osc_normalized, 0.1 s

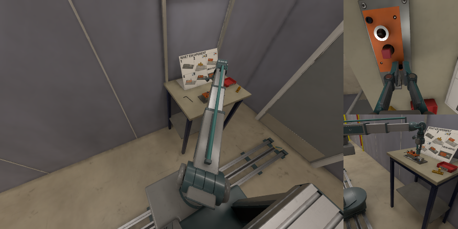R 614 -548 914, 0 0 -100, 100 -6 0, 8. Base. Camera 24 137 1558, 58 -27 -77, -43 -90 0

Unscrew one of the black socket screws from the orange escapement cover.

[0.000, 0.000, 0.000, 0.000, 0.000, 0.021, 0.88, 0.000, 0.000, 0.000]
